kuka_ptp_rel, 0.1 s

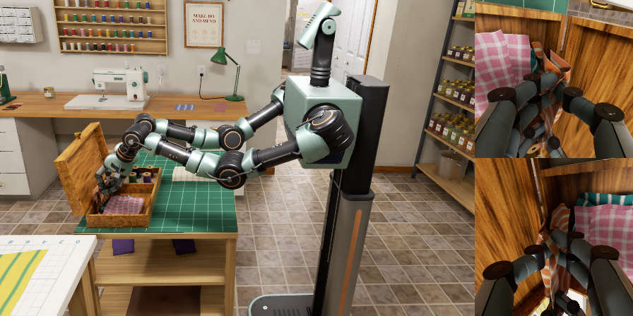R joints 53 -18 54 -9 -75 -166, 764 -42 966, 53 14 -83, -85 10 -53, 0, tips 0 -7 146, 12 5 148, -12 3 147. L joints 53 -17 57 -9 -77 -167, 763 52 978, 53 -14 -83, 85 9 53, 0, tips 0 7 146, 12 -5 147, -12 -4 148. Torso joints 700. Base. Camera 410 1192 1582, -7 -92 -40, -100 7 3

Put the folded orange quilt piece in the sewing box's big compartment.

R: PTP_REL {A1 0.15, A2 0.25, A3 0.09, A4 1.05, A5 -1.87, A6 0.02}
L: PTP_REL {A1 0.22, A2 -0.01, A3 -0.12, A4 0.43, A5 -1.72, A6 0.30}
